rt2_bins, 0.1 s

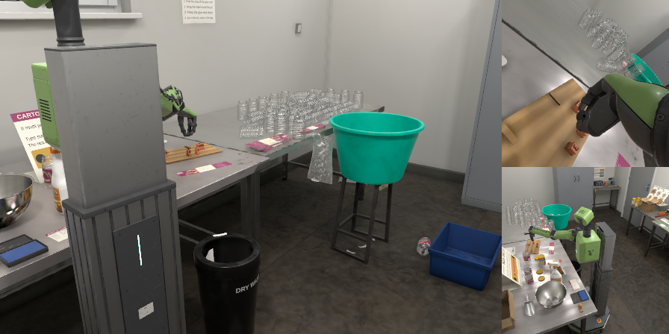R 498 -709 109, -4 -1 -100, 12 -99 0, 17, tips 15 30 124, 24 61 125, 6 62 125, -10 43 56. Base. Camera -1033 504 614, 64 -69 -33, -73 -68 -1

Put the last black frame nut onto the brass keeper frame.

0 128 128 136 128 128 128 249 128 128 128 128 128 128 128 128 128 128 128 128 128 128 128
